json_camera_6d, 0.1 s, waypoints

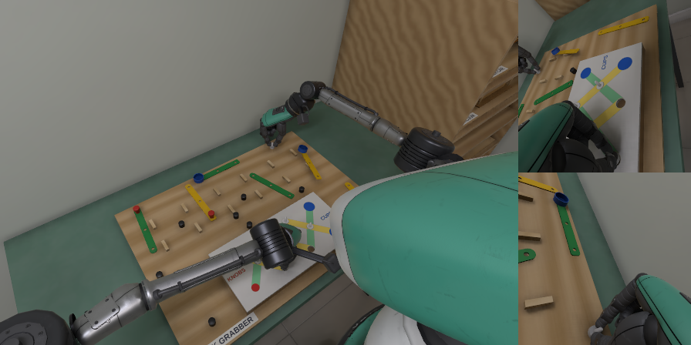R 40 -96 1014, -2 68 73, -99 -13 10, 0, tips 15 35 125, 16 54 126, 7 44 74, -10 40 66, -21 39 59. L 59 201 707, -5 75 66, -33 61 -72, 0, tips 15 -40 124, 16 -56 125, 6 -45 63, -10 -42 56, -22 -41 51. Base. Camera 1502, 2 -68 -73
{"right": {"position": [0.040, -0.096, 1.014], "rotation": [-0.161, 0.719, -0.676, -0.987, -0.130, 0.097], "gripper": 0.000, "thumb": [0.015, 0.035, 0.125], "index": [0.016, 0.054, 0.126], "middle": [0.007, 0.044, 0.074], "ring": [-0.010, 0.040, 0.066], "little": [-0.021, 0.039, 0.059]}, "left": {"position": [0.059, 0.201, 0.707], "rotation": [0.942, 0.253, -0.220, -0.332, 0.608, -0.722], "gripper": 0.000, "thumb": [0.015, -0.040, 0.124], "index": [0.016, -0.056, 0.125], "middle": [0.006, -0.045, 0.063], "ring": [-0.010, -0.042, 0.056], "little": [-0.022, -0.041, 0.051]}, "base": [0.000, 0.000, 0.000]}

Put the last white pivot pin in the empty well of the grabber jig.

{"right": {"position": [0.040, -0.096, 1.014], "rotation": [-0.161, 0.720, -0.675, -0.987, -0.130, 0.097], "gripper": 0.000, "thumb": [0.015, 0.037, 0.124], "index": [0.017, 0.051, 0.125], "middle": [0.007, 0.044, 0.074], "ring": [-0.010, 0.041, 0.065], "little": [-0.021, 0.039, 0.059]}, "left": {"position": [0.057, 0.203, 0.707], "rotation": [0.942, 0.259, -0.213, -0.335, 0.696, -0.635], "gripper": 0.000, "thumb": [0.018, -0.050, 0.121], "index": [0.018, -0.046, 0.121], "middle": [0.006, -0.045, 0.062], "ring": [-0.010, -0.042, 0.056], "little": [-0.021, -0.041, 0.051]}, "base": [0.000, 0.000, 0.000]}
